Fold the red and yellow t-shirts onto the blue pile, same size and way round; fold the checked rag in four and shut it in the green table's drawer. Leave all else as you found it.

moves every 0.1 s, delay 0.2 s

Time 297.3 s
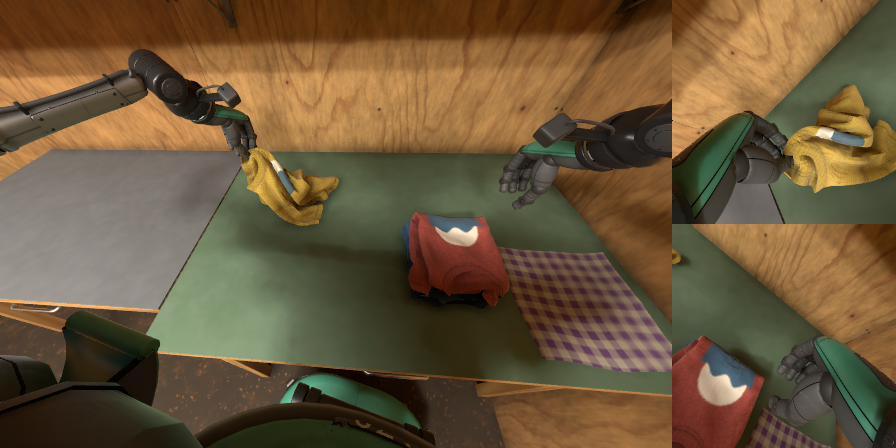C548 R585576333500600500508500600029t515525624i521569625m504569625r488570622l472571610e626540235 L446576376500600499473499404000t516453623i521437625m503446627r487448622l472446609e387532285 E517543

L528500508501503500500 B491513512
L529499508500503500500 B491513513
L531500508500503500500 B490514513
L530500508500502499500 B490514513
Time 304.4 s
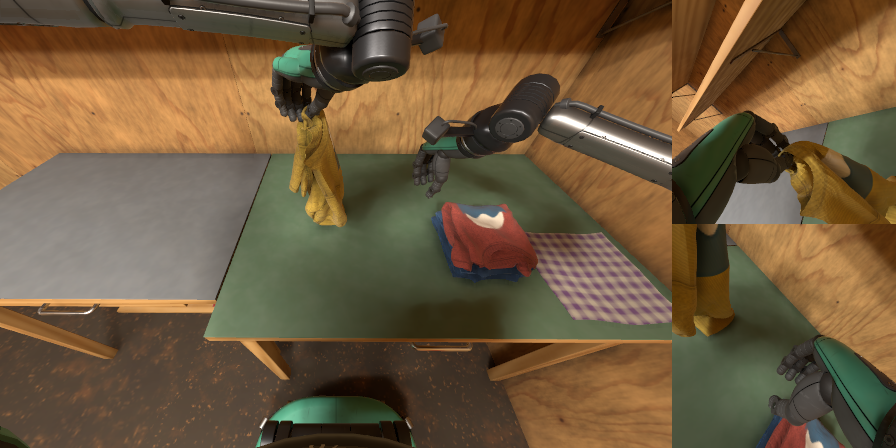C546 R552577352500600500478500598029t515525624i521569625m504569625r488570622l472571610e619540270 L491539354476590536551543426000t517451623i521437625m504448626r487448622l472446609e433501294 E500540

L500500500500500500500
hold
hold
hold
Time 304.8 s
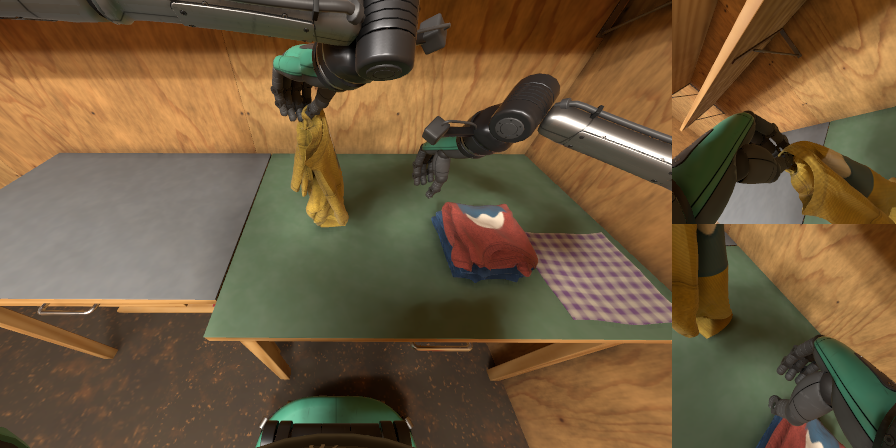C546 R552577352500600500478500598029t515525624i521569625m504569625r488570622l472571610e620540270 L491539353475590536551544426000t517451623i521437625m504448626r487448622l472446609e434500293 E500540

hold
hold
hold
hold
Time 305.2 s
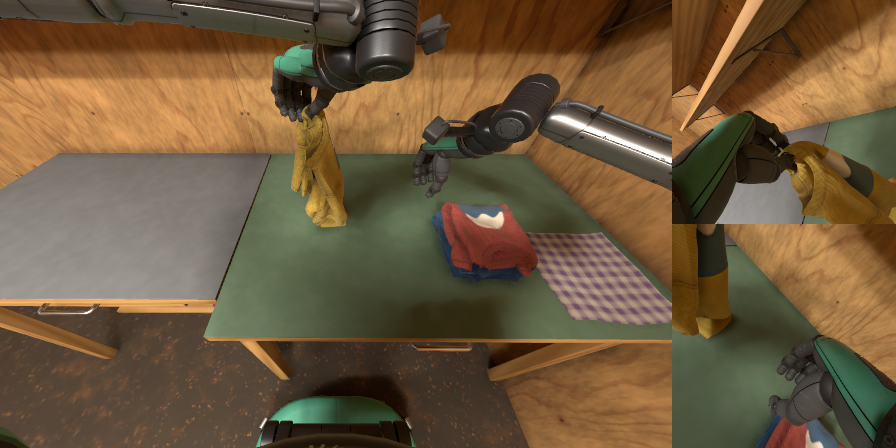C546 R552577352500600500478500598029t515525624i521569625m504569625r488570622l472571610e620540270 L491539353475590536551544426000t517451623i521437625m504448626r487448622l472446609e434500293 E500540

hold
hold
hold
hold
hold
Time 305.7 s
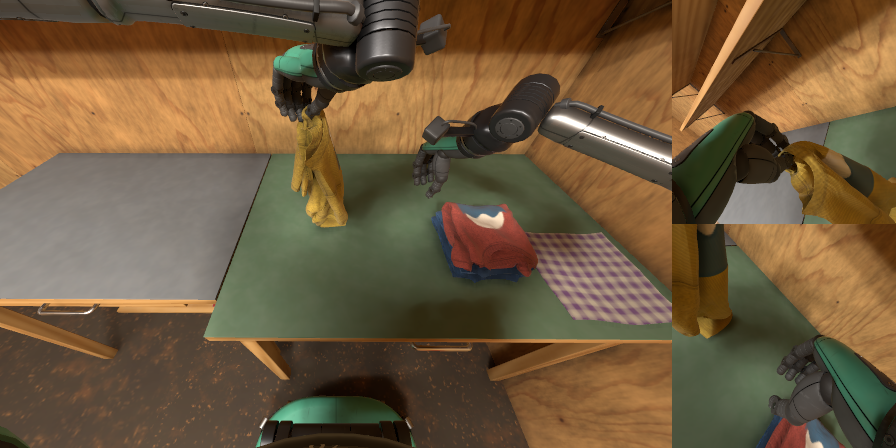C546 R552577352500600500478500598029t515525624i521569625m504569625r488570622l472571610e620540270 L491539353475590536551544426000t517451623i521437625m504448626r487448622l472446609e434500293 E500540

R499499497501502502500t500499500i500501500m500501500r500501500l500501500
R498498495502504505500t500493500i500507500m500507500r500507500l500507500
R497498492503506508500t500489500i500511500m500512500r500511500l500511500
R495498490504507509500t500490500m500510500
R494498488504508511500
R493498487504509512500
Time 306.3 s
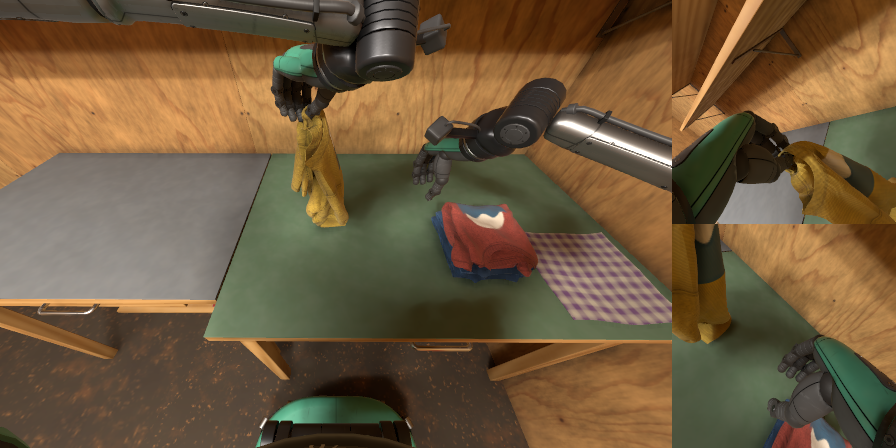C546 R551576350494600503483496599041t515519624i521575625m504575625r488576622l472578610e621541268 L491539353475590536551544426000t517451623i521437625m504448626r487448622l472446609e434500293 E500540

R492498487504510512500
R491498488505510512500
R491498489505509513500
R490499489505509513500
